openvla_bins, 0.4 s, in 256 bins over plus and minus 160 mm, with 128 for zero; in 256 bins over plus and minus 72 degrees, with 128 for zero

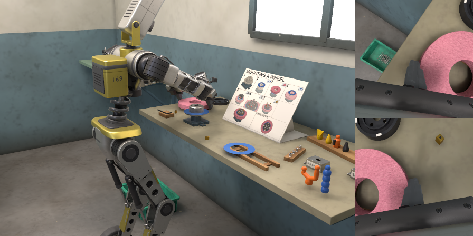R 191 -69 2155, 31 71 63, 79 19 -59, 0. L 20 -110 2285, 31 71 63, 79 19 -59, 0. Base. Camera 619, 0 -95 -30

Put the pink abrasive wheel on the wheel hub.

130 104 111 128 129 129 0 131 104 113 128 130 128 0 128 128 128
